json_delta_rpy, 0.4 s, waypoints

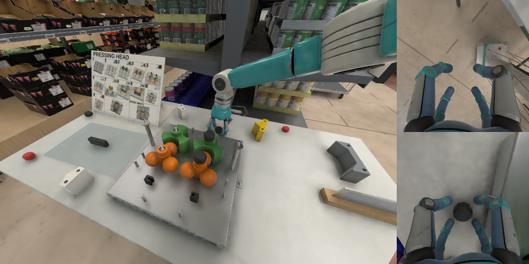R 520 -307 837, 0 0 -100, 0 100 0, 54, tips 0 -33 123, 34 0 123, 0 34 123, -33 0 123. L 272 421 1014, 1 0 -100, 67 -74 1, 54, tips 0 34 123, 33 0 123, 0 -34 123, -33 0 123. Base. Head -25 42. Camera 152 -35 1223, 67 -31 -67, -42 -91 0

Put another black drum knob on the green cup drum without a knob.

{"right": {"position": {"x": 0.2, "y": 0.7, "z": -0.8}, "grip": 0.27, "thumb": {"thumb_x": 0.0, "thumb_y": 13.0, "thumb_z": 0.0}, "index": {"index_x": -12.0, "index_y": 0.0, "index_z": 0.0}, "middle": {"middle_x": 0.0, "middle_y": -12.0, "middle_z": 0.0}, "ring": {"ring_x": 12.0, "ring_y": 0.0, "ring_z": 0.0}}, "left": {"position": {"x": -0.2, "y": 0.0, "z": 0.1}, "thumb": {"thumb_x": 0.0, "thumb_y": -0.7, "thumb_z": 0.1}, "index": {"index_x": 0.0, "index_y": 0.0, "index_z": -0.1}, "middle": {"middle_x": 0.0, "middle_y": 0.5, "middle_z": 0.1}, "ring": {"ring_x": 0.2, "ring_y": 0.0, "ring_z": 0.2}}, "head": {"pan": 0.1, "tilt": 0.0}}
